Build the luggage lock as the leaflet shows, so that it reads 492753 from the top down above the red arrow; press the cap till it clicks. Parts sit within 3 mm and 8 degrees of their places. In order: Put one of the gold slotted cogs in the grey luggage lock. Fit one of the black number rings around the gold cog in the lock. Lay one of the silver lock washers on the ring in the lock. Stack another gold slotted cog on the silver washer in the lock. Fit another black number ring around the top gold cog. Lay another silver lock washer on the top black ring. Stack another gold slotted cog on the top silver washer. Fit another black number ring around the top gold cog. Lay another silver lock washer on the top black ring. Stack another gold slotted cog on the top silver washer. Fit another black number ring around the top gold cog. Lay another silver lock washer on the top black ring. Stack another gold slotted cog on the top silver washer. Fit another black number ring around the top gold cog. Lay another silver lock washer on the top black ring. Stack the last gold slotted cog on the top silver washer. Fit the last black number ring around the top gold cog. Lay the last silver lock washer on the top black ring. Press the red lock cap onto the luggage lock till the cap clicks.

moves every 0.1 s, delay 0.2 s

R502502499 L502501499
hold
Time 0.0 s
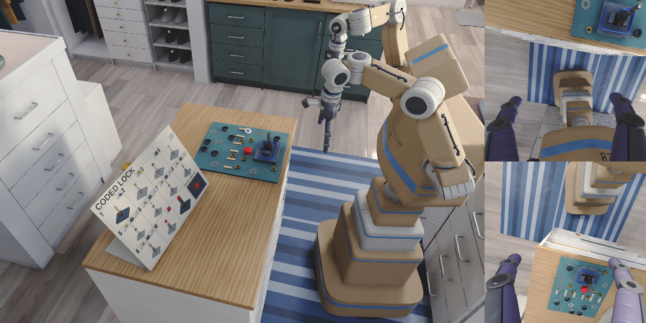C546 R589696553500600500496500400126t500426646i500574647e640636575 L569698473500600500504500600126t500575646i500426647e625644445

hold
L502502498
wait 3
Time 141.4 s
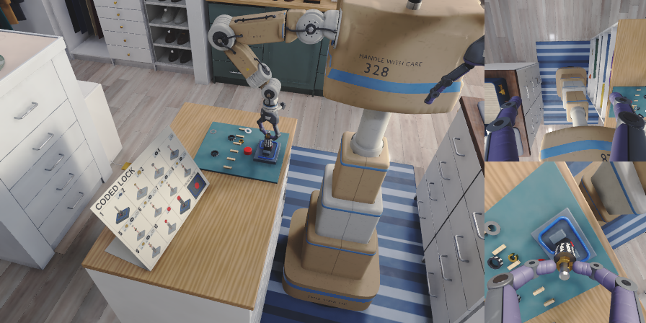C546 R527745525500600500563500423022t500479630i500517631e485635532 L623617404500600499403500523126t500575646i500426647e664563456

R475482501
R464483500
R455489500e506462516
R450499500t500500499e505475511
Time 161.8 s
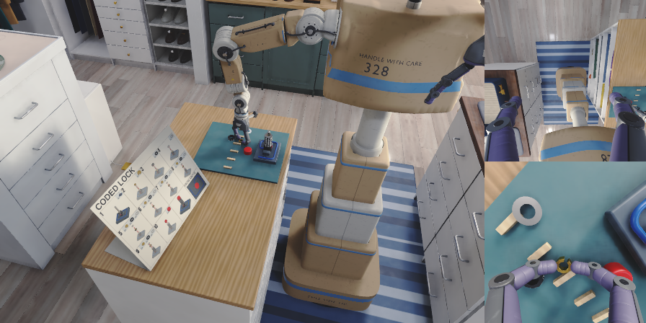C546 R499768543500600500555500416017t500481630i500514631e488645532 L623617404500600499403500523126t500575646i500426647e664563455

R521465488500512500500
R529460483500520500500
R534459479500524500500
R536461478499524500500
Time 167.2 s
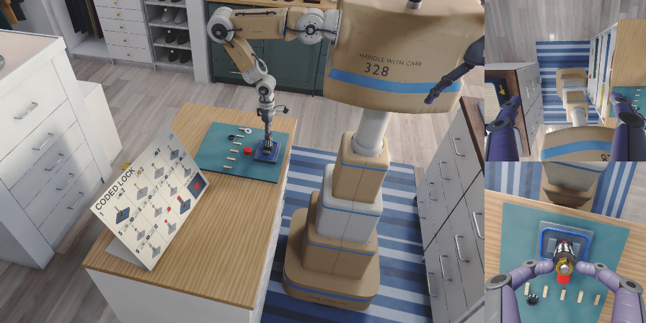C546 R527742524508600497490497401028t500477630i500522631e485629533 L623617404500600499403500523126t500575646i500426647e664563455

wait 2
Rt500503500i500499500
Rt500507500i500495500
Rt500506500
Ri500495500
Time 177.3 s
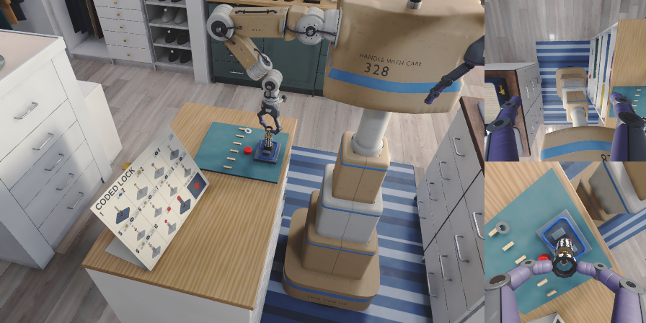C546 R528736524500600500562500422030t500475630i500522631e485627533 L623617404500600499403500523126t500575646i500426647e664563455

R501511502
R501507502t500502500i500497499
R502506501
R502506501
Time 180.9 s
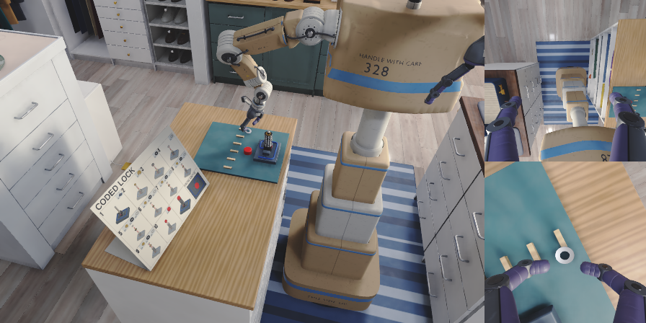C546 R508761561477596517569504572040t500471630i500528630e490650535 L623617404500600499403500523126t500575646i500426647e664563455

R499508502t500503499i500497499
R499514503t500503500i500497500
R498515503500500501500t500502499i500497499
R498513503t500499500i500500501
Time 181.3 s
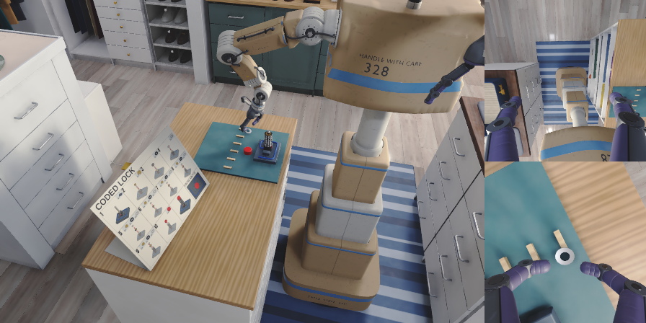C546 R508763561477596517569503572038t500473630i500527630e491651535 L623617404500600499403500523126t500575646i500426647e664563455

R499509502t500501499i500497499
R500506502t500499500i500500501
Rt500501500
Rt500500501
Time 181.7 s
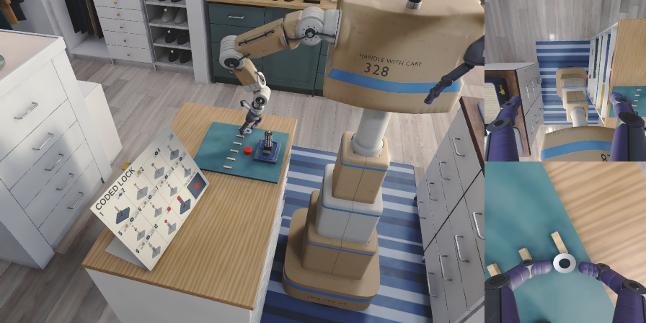C546 R507768562477596517569504572034t500474630i500525630e493655534 L623617404500600499403500523126t500575646i500426647e664563455

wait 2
Rt500505500i500495500
hold
Rt500505500i500495500
Ri500495500
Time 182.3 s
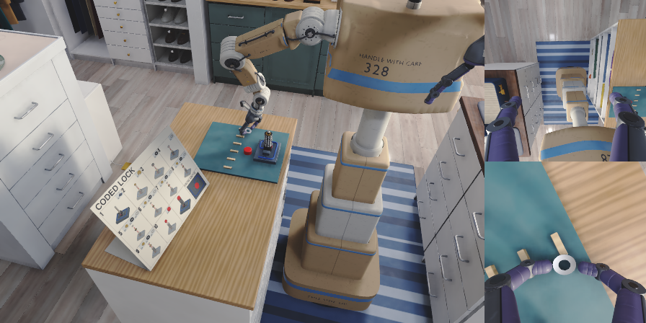C546 R507768562477596517569504572032t500475630i500524631e493656534 L623617404500600499403500523126t500575646i500426647e664563455

Rt500498499i500498499
hold
hold
Rt500501500i500498499
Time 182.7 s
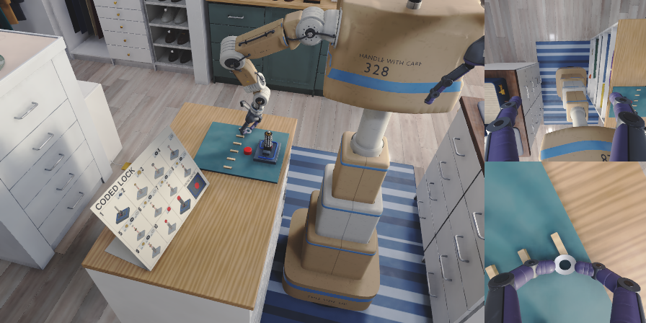C546 R507768562477596517569504572025t500479630i500520631e493655534 L623617404500600499403500523126t500575646i500426647e664563455

Ri500498500
hold
hold
hold
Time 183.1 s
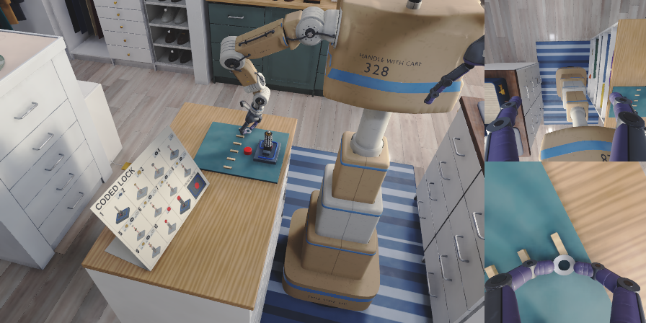C546 R507768562477596517569504572024t500478630i500519630e493655534 L623617404500600499403500523126t500575646i500426647e664563455

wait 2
R501500501
R501498501
R501495501
R502492500
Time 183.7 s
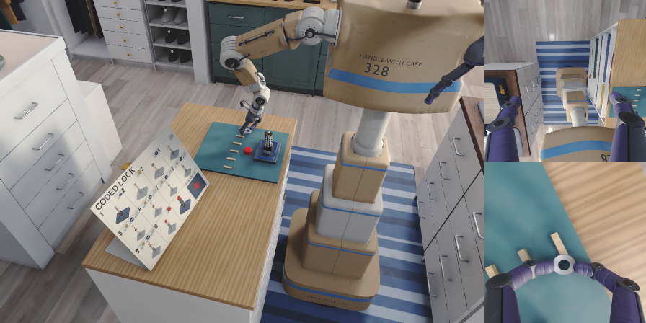C546 R507768562477596517569504572024t500478630i500518631e493655534 L623617404500600499403500523126t500575646i500426647e664563455

R503482497500500499500
R506472492499500498500
R511463482497500497500
R517459471496500495500
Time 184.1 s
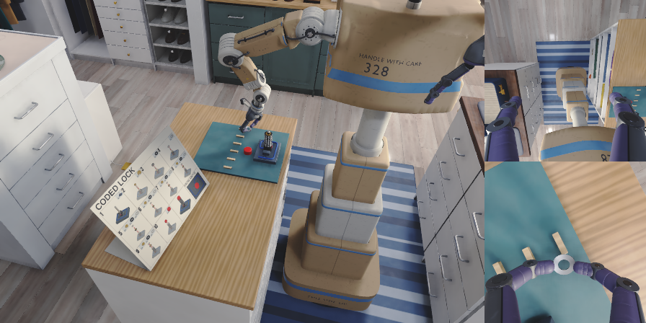C546 R507763562477596517569503572024t500478630i500518631e491651535 L623617404500600499403500523126t500575646i500426647e664563455

R523457460494500492500
R527460454493500491500
R529469451492500491500
R528479453493500491500
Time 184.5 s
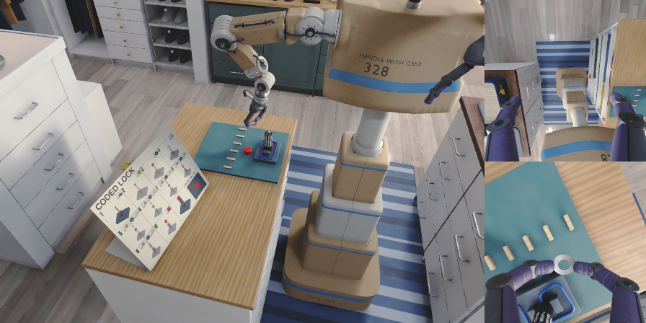C546 R513746550484598513569502572024t500478630i500518631e486635535 L623617404500600499403500523126t500575646i500426647e664563455

R523489461494500492500
R517497472495500494500
R511502484497500496500
R506504493
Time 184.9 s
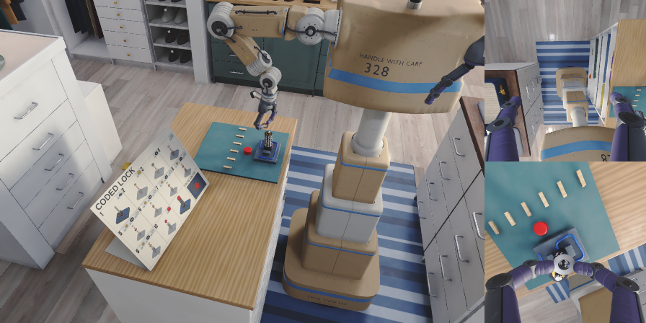C546 R525736530496600503569500572024t500478630i500518631e485626534 L623617404500600499403500523126t500575646i500426647e664563455

hold
hold
hold
R502502501
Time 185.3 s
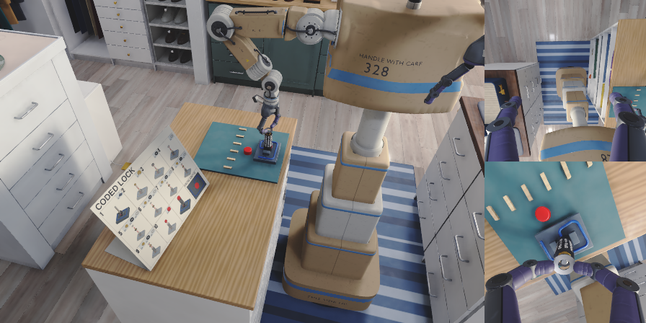C546 R527736525500600501569500572024t500478630i500518631e485628534 L623617404500600499403500523126t500575646i500426647e664563456

R502505501
R501507501
R501509501
R501509501
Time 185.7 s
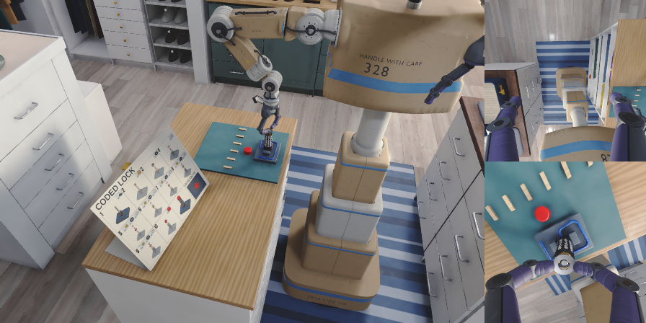C546 R528738525500600501569500572024t500478630i500518631e485628533 L623617404500600499403500523126t500575646i500426647e664563455

R502507501
R502505501
R501504501
hold
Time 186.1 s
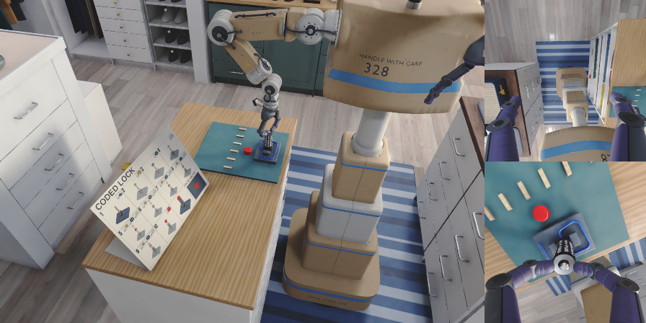C546 R528741525500600501569500572024t500478630i500518631e485631533 L623617404500600499403500523126t500575646i500426647e664563455

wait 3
R501500501i500499500
R501499501t500499500i500501500
R501498501t500496500i500503500
R500497502t500494500i500506500
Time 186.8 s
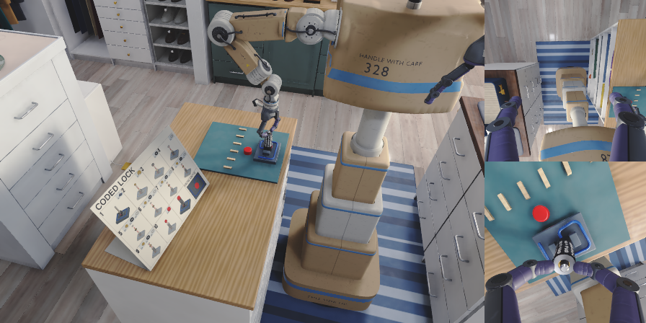C546 R527741525500600501569500572024t500478630i500518630e485632533 L623617404500600499403500523126t500575646i500426647e664563455

R498496502t500492500i500512500
R492494502500499500500i500510500
R485495502499498500500t500497500
R478507502499497500500
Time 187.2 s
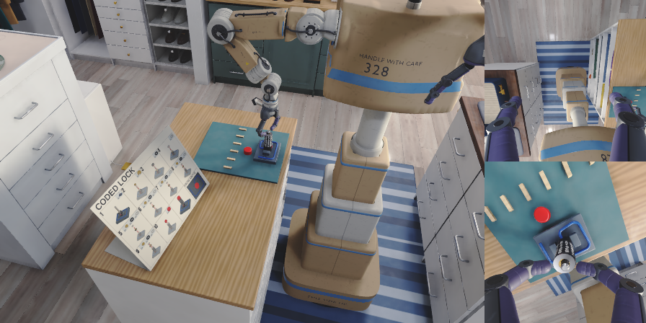C546 R527739525500600501569500572036t500472630i500524631e485630533 L623617404500600499403500523126t500575646i500426647e664563455

R472521502500495500500
R470533502500494500500
R472538503500494500500
R478537502500495500500
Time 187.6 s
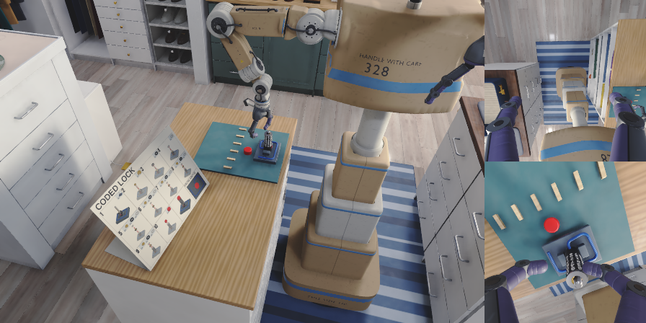C546 R517742526500600500566500575045t500469630i500531631e485626534 L623617404500600499403500523126t500575646i500426647e664563455

R485531501500497501500
R492522501500498501500
R497513501
R500506501
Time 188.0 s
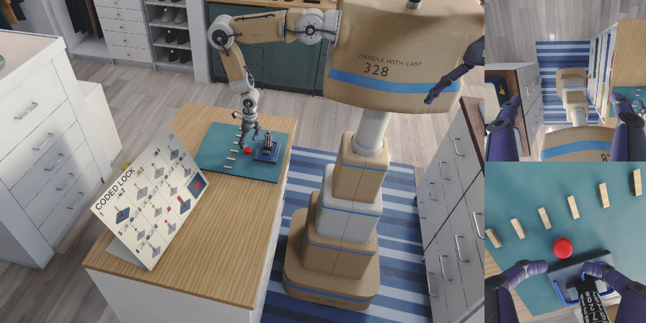C546 R507757526500600500560500580045t500469630i500531631e486636531 L623617404500600499403500523126t500575646i500426647e664563455

hold
R501501501
hold
R501502501
R501507501
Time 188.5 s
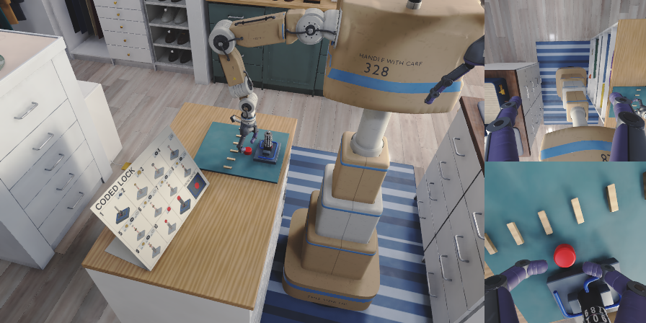C546 R506761526500600500559500581045t500469630i500531631e486639531 L623617404500600499403500523126t500575646i500426647e664563455

R501513502
R501515501
R501514501
R501510501
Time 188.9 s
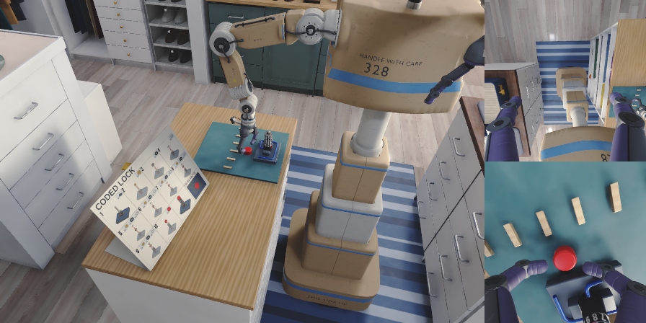C546 R506764526500600500559500581045t500469630i500531631e486641531 L623617404500600499403500523126t500575646i500426647e664563455

R501506501
hold
hold
hold
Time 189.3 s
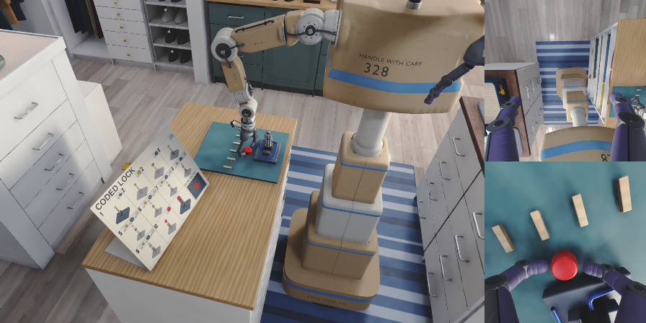C546 R506768526500600500559500581045t500469630i500531631e487645530 L623617404500600499403500523126t500575646i500426647e664563455

Rt500507500i500495500
hold
Ri500495500
Rt500503500i500495500
R501501501i500495500
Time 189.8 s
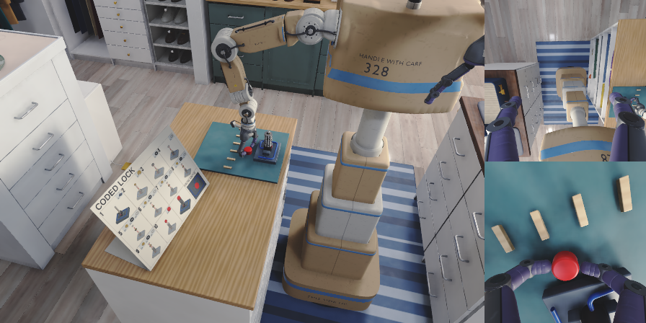C546 R506768526500600500559500581035t500475630i500527631e488645530 L623617404500600499403500523126t500575646i500426647e664563455

Rt500499499i500496498
Rt500504497i500489495
Rt500510495i500483491
Rt500512495i500483492
Rt500514495i500482492
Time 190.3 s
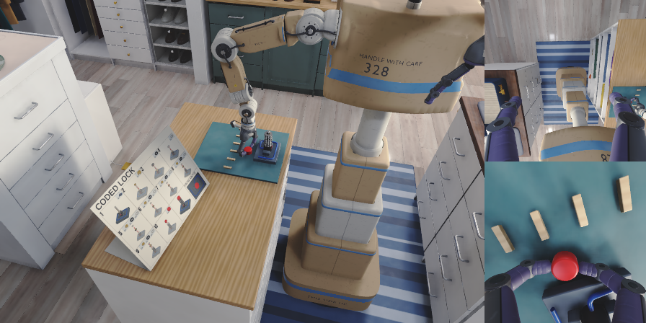C546 R506768526500600500559500581032t500475629i500523630e488645530 L623617404500600499403500523126t500575646i500426647e664563455

Rt500513495
hold
Ri500481491
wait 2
R501496501
R501491501
R501483500
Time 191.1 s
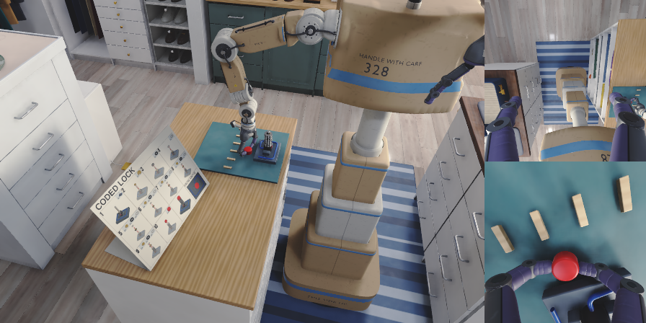C546 R506768526500600500559500581029t500477629i500523630e488645530 L623617404500600499403500523126t500575646i500426647e664563455

R502475500
R503467500
R506462500
R515460500
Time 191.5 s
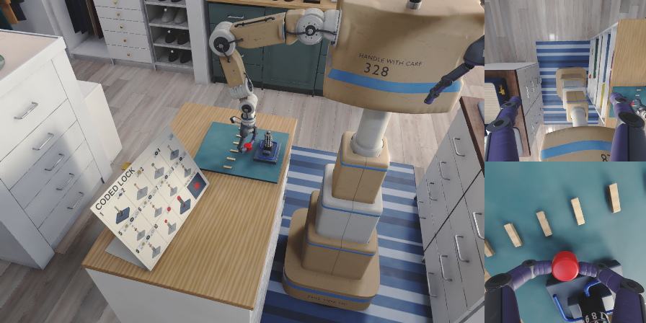C546 R506761526500600500559500581029t500477629i500523630e486639531 L623617404500600499403500523126t500575646i500426647e664563455

R525461499
R534466499
R539473498
R535482498
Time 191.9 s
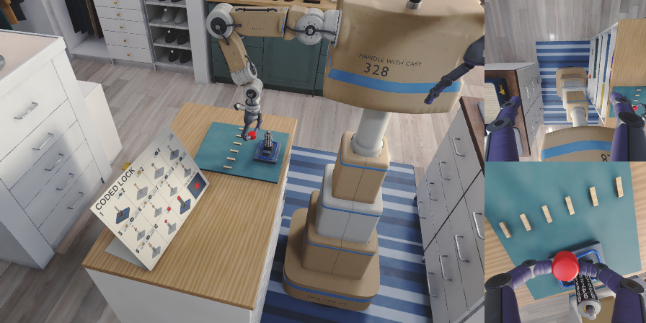C546 R512743526500600500559500580029t500477629i500523630e485624534 L623617404500600499403500523126t500575646i500426647e664563455

R528491499
R517498501
R508502501
hold
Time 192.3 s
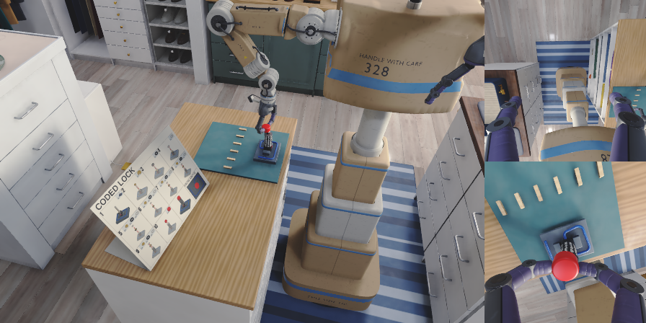C546 R526734525500600500559500580029t500477629i500523630e485624534 L623617404500600499403500523126t500575646i500426647e664563455

hold
hold
R502503500501500503500
R502505500501500505500
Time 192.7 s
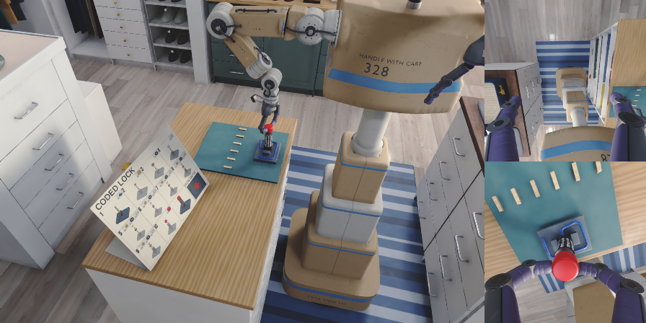C546 R527735525500600500559500580029t500477629i500523630e485626534 L623617404500600499403500523126t500575646i500426647e664563455

R501506500501500504500
R501507501
R501508501500500501500
R502507502
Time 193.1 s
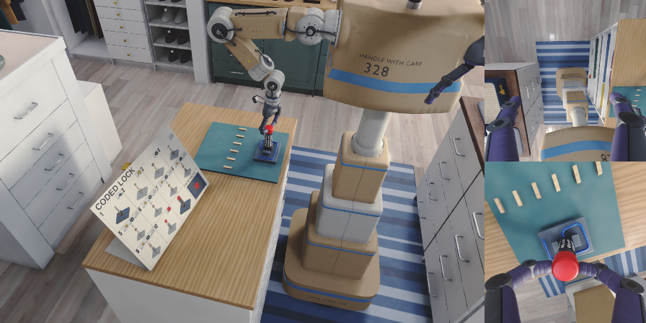C546 R527736524495600502559501580029t500477629i500523630e485630533 L623617404500600499403500523126t500575646i500426647e664563455

R501505501
R501502501
hold
hold
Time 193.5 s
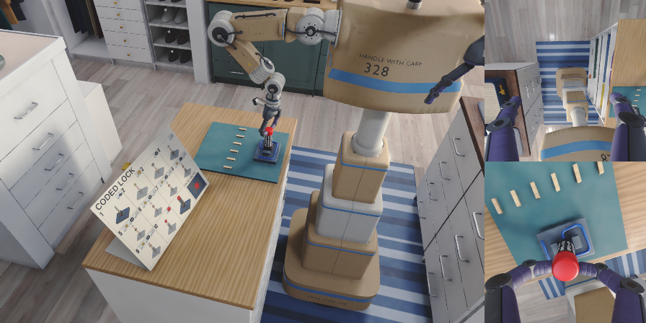C546 R527739525495600502559502580029t500477629i500523630e485632533 L623617404500600499403500523126t500575646i500426647e664563455

R502503501
R501506501
R501506501
R501507501
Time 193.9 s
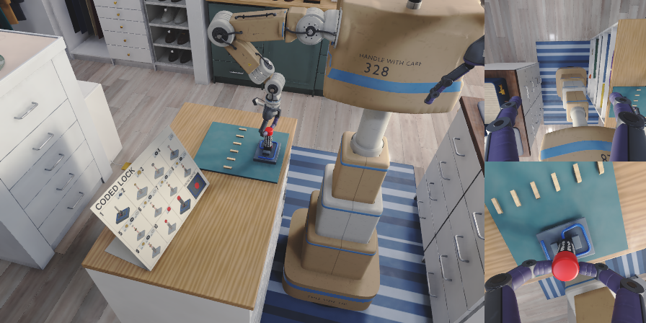C546 R527739525495600502559502580029t500477629i500523630e485632533 L623617404500600499403500523126t500575646i500426647e664563455

hold
hold
R502503500
R502501500
R502500500
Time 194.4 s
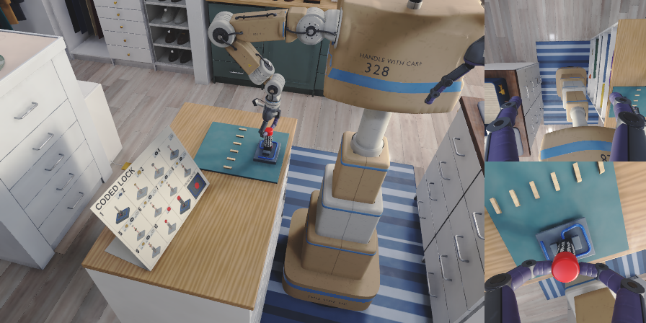C546 R527740525495600502559502580030t500477628i500523629e485633533 L623617404500600499403500523126t500575646i500426647e664563455

R502499500
R502499500
hold
hold
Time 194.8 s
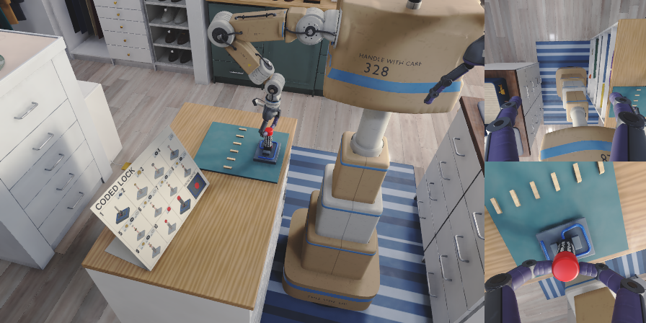C546 R527739525495600502559502581029t500477629i500523630e485633533 L623617404500600499403500523126t500575646i500426647e664563455

Rt500506497i500489496
R502501501t500499500i500499500
R502502501t500498500i500502500
Rt500496500i500504500
Rt500491502i500510503
R501500501t500490503i500511504
R501499501t500493503i500506503
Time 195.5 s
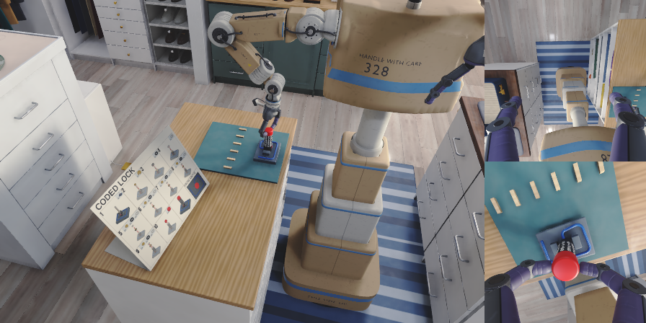C546 R527739524495600502559502580035t500474629i500526630e485633533 L623617404500600499403500523126t500575646i500426647e664563455

R501498501t500498501
R501496502
R501493502
R498488502
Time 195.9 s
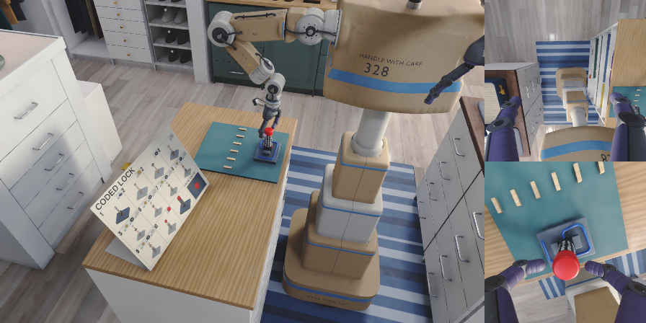C546 R527739524495600502559502581053t500465633i500534634e485632533 L623617404500600499403500523126t500575646i500426647e664563455

R493484503
R484479506e502457509
R476477508e507449513
R471476510
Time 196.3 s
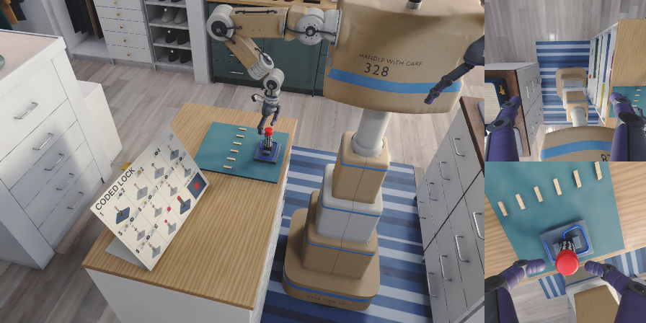C546 R525733525495600502559502581052t500465632i500534634e485626534 L623617404500600499403500523126t500575646i500426647e664563455

R468475512
R469478510
R472481509
R481487506
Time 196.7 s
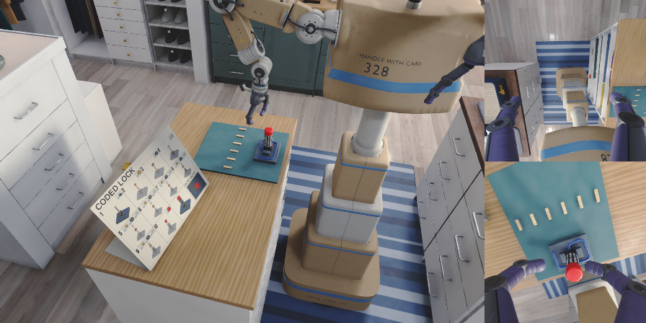C546 R513723528495600502559502580052t500465632i500534634e489604538 L623617404500600499403500523126t500575646i500426647e664563455

R489492504
R496497502
R500500502
hold
